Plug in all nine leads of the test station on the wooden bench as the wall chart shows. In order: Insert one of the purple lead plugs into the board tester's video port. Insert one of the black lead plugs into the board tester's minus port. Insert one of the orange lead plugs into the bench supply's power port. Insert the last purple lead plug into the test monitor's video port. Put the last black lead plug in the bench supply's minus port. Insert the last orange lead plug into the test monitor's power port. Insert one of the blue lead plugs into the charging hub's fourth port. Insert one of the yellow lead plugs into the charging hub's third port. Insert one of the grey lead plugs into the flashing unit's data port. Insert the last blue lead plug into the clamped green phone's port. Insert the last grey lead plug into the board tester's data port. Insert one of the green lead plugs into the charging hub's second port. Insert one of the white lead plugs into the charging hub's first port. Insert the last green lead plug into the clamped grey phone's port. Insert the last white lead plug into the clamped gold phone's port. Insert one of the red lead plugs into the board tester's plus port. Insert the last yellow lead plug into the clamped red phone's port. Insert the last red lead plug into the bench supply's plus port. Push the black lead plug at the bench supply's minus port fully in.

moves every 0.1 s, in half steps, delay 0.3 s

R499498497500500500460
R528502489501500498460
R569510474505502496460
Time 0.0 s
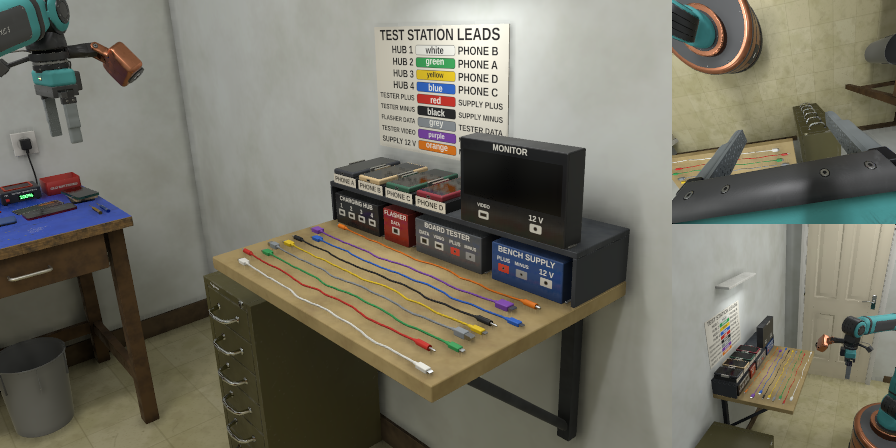C519 R366551557500600500436500577110

R610516461507502492460
R630518454509502489460
R634520455509502489473
R636520456510502487500
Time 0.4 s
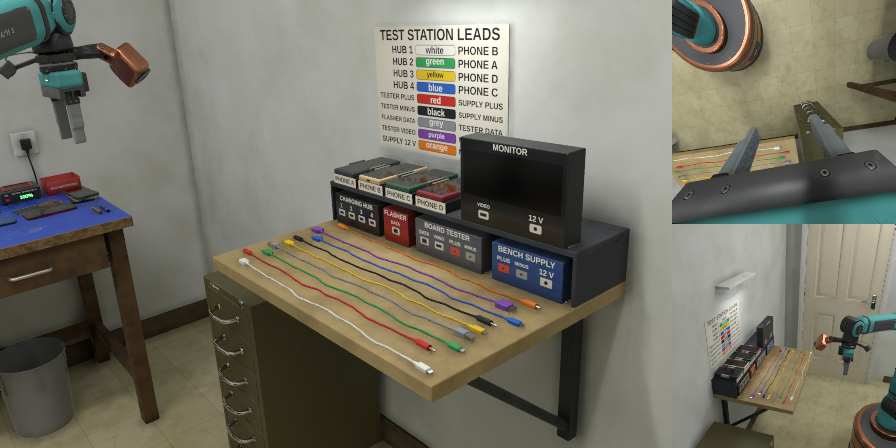C519 R372552555501600501436500577060

R635520453510504487500
R635520453510504487500
R635520453508504486500
R637522454507502488500
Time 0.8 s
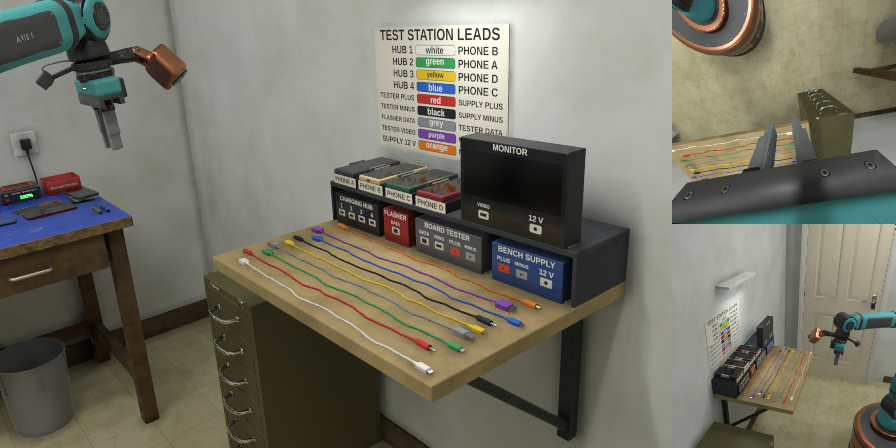C519 R391555549506600506437499578022

R637522454507502488500
R637522454508502486500
R637520454508502486500
R637520454508502486500
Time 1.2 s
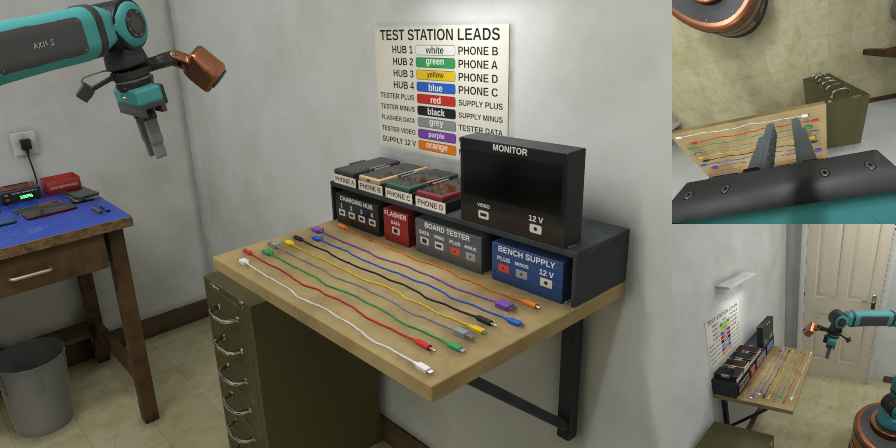C519 R416559540513599511438499579022

R637520454508502486500
R637522454508504486500
R635520453508504486500
R634520455507504488500
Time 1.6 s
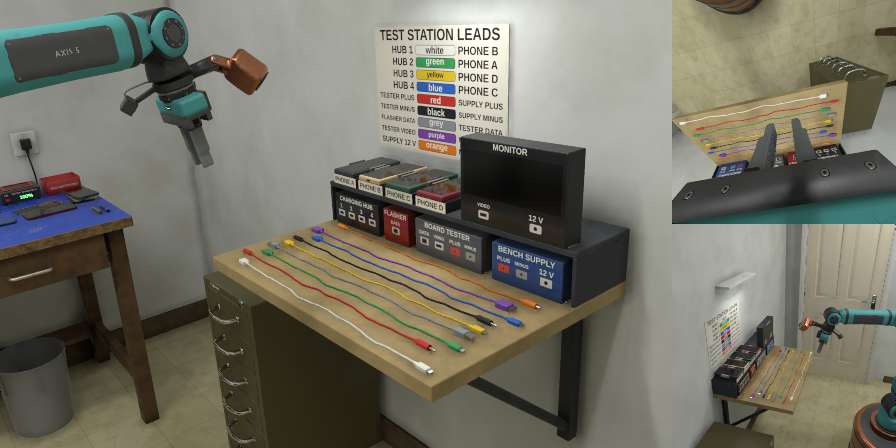C519 R436563534518597515439499579022

R609516463506502490500
R567510477
hold
hold
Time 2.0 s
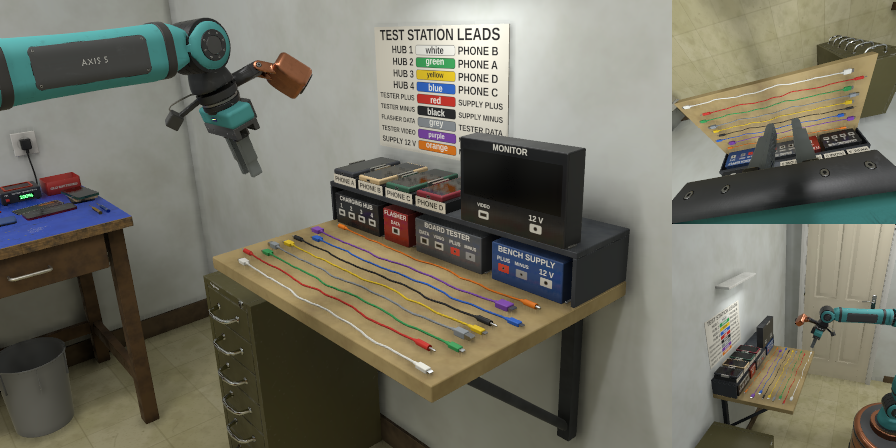C519 R461567526525595519441500581022

hold
hold
hold
hold
R497496498
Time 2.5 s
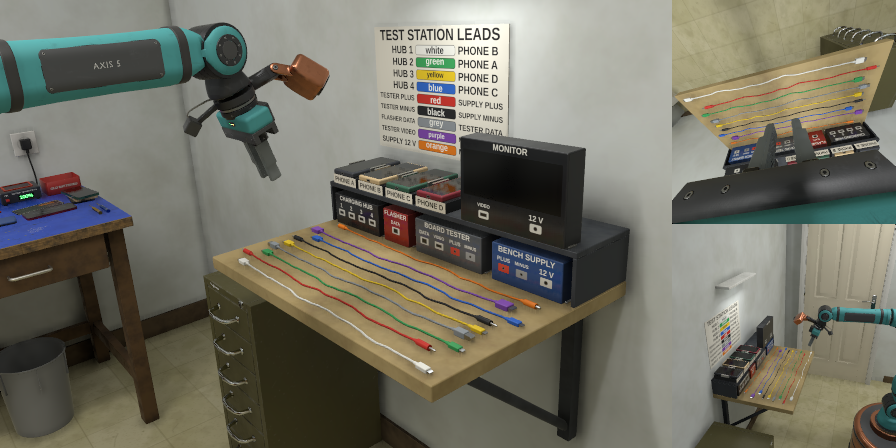C519 R467568524527594520441500581022

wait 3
R504500498501502498505
R531508495504514493500
R561516492509528489500
R585524490510540483500
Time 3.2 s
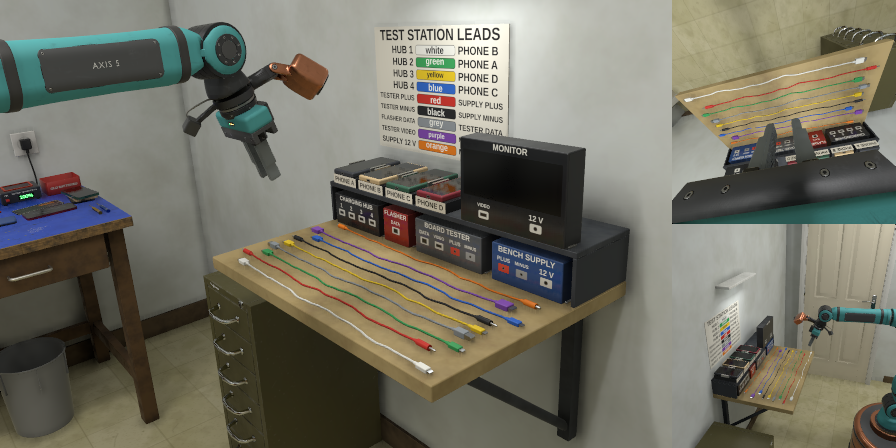C519 R467568524528594520441500581022

R592528490510544480500
R595528489508546479500
R595528489508546479500
R595526489506546478500
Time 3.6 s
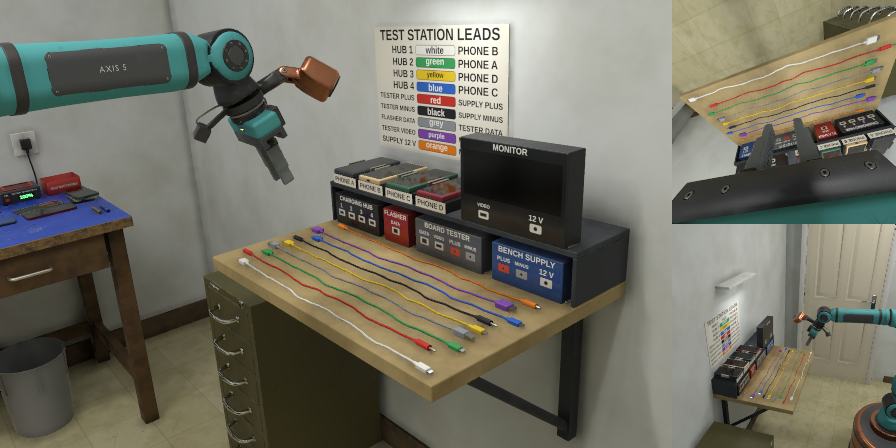C519 R474570523534592520451500587027

R595528489504546477500
R595528489503546476500
R595528489501546475500
R594528491501544475500
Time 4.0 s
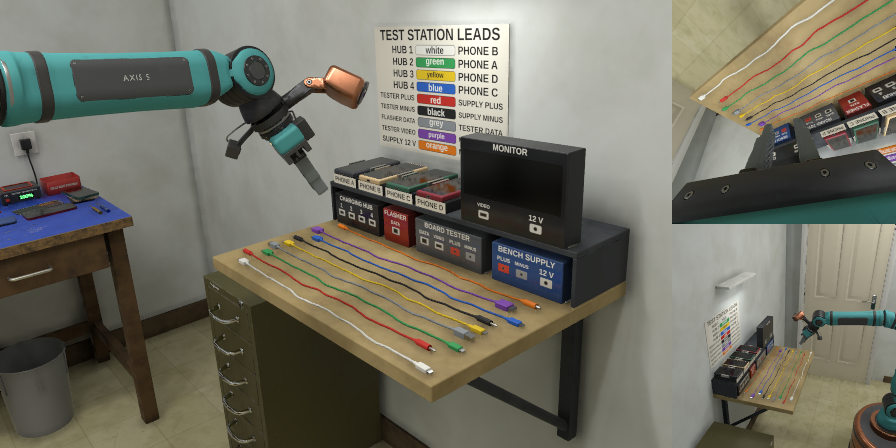C519 R490575521549586513476500597027

R594526491498544476500
R594526491496546476500
R594526491496546476500
R594528491493546477500
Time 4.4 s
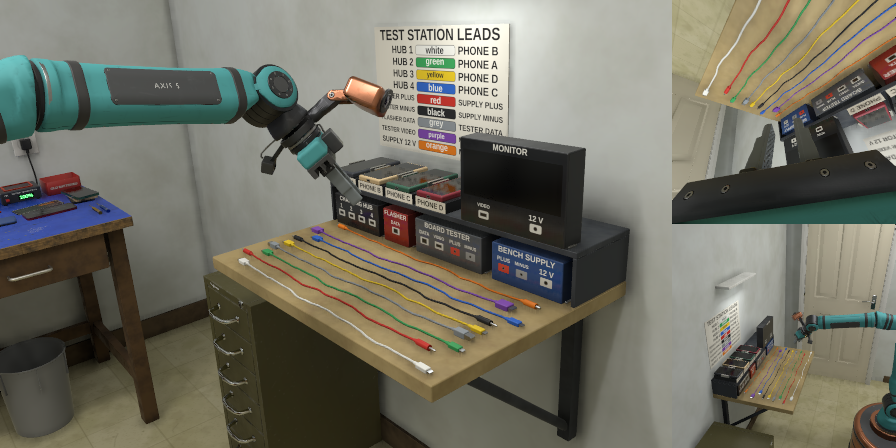C519 R506580520561579499502500600027

R594528491493546477500
R594530491492546479500
R594532491491546480500
R597536490490546482500
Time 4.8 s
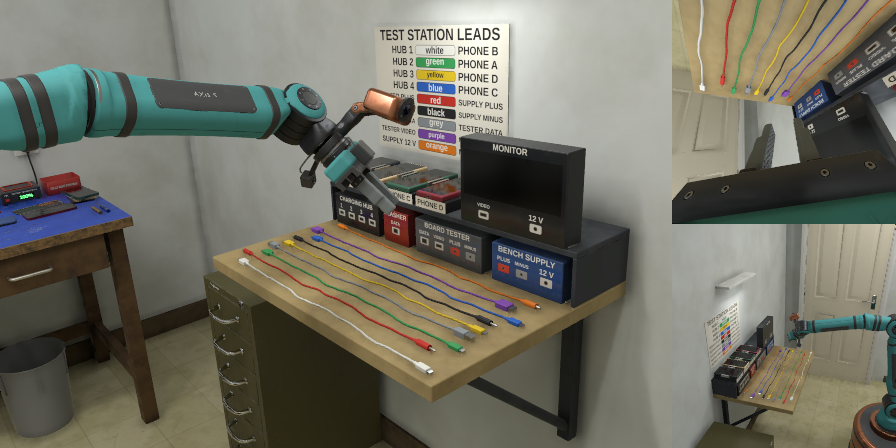C519 R521585518568571481527500596027

R597542490489548487500
R599552490492550490500
R598562489494550494500
R593574486498546496500
